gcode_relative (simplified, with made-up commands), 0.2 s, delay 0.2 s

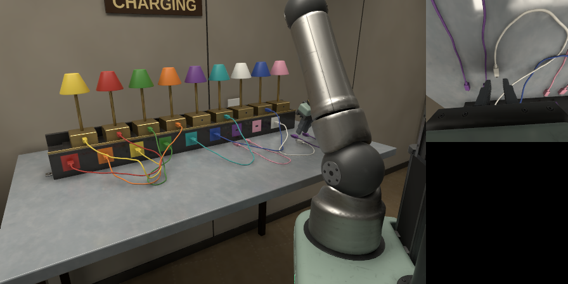R 110 -541 56, 30 -30 -91, 71 71 0, 24. Base. Camera 178 584 377, 24 -92 -32, -97 -25 -3

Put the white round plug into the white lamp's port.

G91 G1 X0.6 Y-0.2 Z-16.7 A0.0 B0.0 C-0.3 S23.8
